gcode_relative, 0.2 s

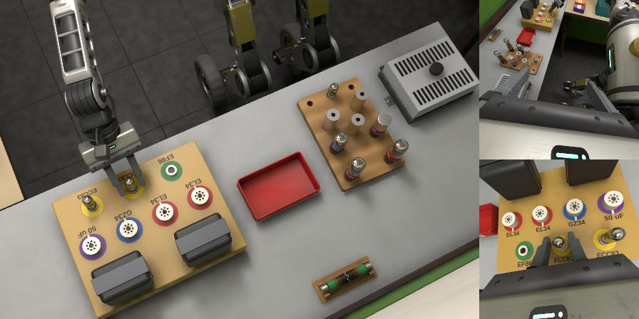R 482 -576 893, 65 6 -75, 10 -100 0, 34. L 258 157 1147, 13 -80 -59, -99 -10 -8, 110. Base. Camera 857 -545 1989, -29 17 -94, 41 91 4

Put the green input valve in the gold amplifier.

T1 G91 G1 X-3.7 Y1.3 Z19.2
